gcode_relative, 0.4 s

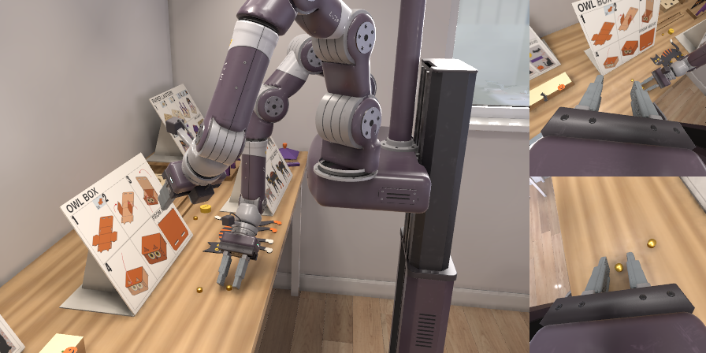R 334 114 821, 13 71 -69, 99 -17 0, 33. L 371 328 1133, 54 -52 -67, -69 -72 1, 50. Base. Camera 52 1136 1478, 17 -93 -33, -98 -18 0

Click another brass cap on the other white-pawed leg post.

T1 G91 G1 X0.0 Y0.0 Z0.0 A0.0 B0.0 C0.0 S0.0
